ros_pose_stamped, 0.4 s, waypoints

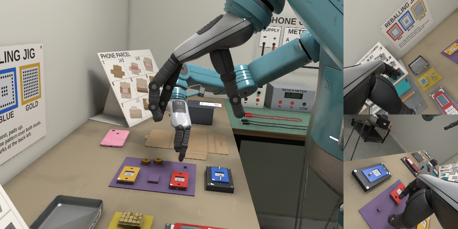R 490 -61 56, 0 -1 -100, -15 99 -1, 26, tips 15 20 125, 15 78 126, 7 43 74. L 476 282 260, -8 0 -100, -100 0 8, 96, tips 15 12 123, 21 -106 124, 4 -106 125. Base. Camera 511 730 374, 1 -96 -26, -100 -3 7
right_pose: {position: {x: 0.4905, y: -0.0609, z: 0.0559}, orientation: {x: -0.074, y: 0.997, z: -0.004, w: 0.002}}
right_gripper: {position: 0.0260}
right_thumb: {thumb_x: 0.0152, thumb_y: 0.0197, thumb_z: 0.1246}
right_index: {index_x: 0.0154, index_y: 0.0783, index_z: 0.1256}
right_middle: {middle_x: 0.0065, middle_y: 0.0432, middle_z: 0.0743}
left_pose: {position: {x: 0.4757, y: 0.2815, z: 0.2603}, orientation: {x: 0.707, y: -0.706, z: -0.030, w: 0.027}}
left_gripper: {position: 0.0960}
left_thumb: {thumb_x: 0.0152, thumb_y: 0.0120, thumb_z: 0.1231}
left_index: {index_x: 0.0212, index_y: -0.1057, index_z: 0.1242}
left_middle: {middle_x: 0.0041, middle_y: -0.1062, middle_z: 0.1253}
base: {forward: 0.0000, left: 0.0000, turn_left: 0.000}

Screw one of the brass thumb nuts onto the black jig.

right_pose: {position: {x: 0.5455, y: -0.0866, z: 0.0470}, orientation: {x: -0.127, y: 0.992, z: 0.000, w: 0.002}}
right_gripper: {position: 0.0168}
right_thumb: {thumb_x: 0.0157, thumb_y: 0.0279, thumb_z: 0.1223}
right_index: {index_x: 0.0160, index_y: 0.0648, index_z: 0.1237}
right_middle: {middle_x: 0.0065, middle_y: 0.0438, middle_z: 0.0730}
left_pose: {position: {x: 0.4757, y: 0.2817, z: 0.2603}, orientation: {x: 0.707, y: -0.706, z: -0.029, w: 0.028}}
